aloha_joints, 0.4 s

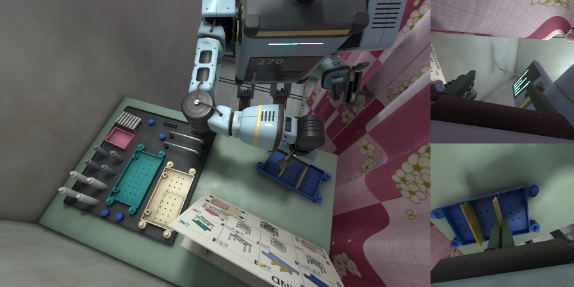R joints 104 13 -84 94 -99 95 -68, 465 -3 65, 0 -1 -100, -53 -85 1, 3. L joints -24 4 3 143 -11 52 104, 252 223 224, 55 -24 80, -81 9 58, 110. Torso joints 431. Base. Camera 741 -231 741, -46 -4 -89, -2 100 -3
[-0.420, 0.076, 0.051, 2.492, -0.196, 0.902, 1.814, 1.00, 1.822, 0.228, -1.465, 1.639, -1.728, 1.656, -1.183, 0.03, 0.431, 0.000, 0.000, 0.000]

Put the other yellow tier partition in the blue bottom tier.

[-0.420, 0.076, 0.051, 2.492, -0.196, 0.903, 1.814, 1.00, 1.812, 0.228, -1.473, 1.635, -1.739, 1.646, -1.186, 0.00, 0.431, 0.000, 0.000, 0.000]
